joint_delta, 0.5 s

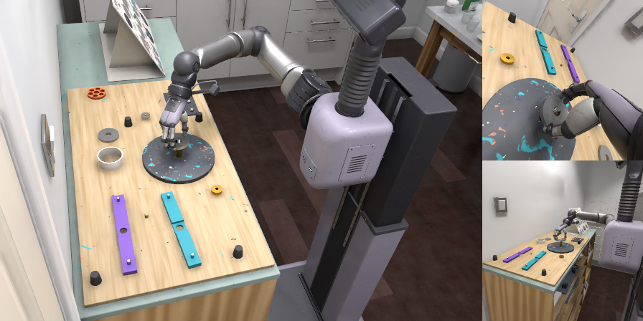R joints 116 84 72 120 -70 -59 -9, 420 -190 79, -9 11 -99, 71 70 1, 50, tips 13 7 104, 20 69 105, 5 69 105, -9 36 47. Torso joints 720. Base. Camera 615 756 898, -28 -69 -67, -95 30 9

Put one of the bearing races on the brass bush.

R505509499534454509522485t500517499i498492499m501491498r500500500
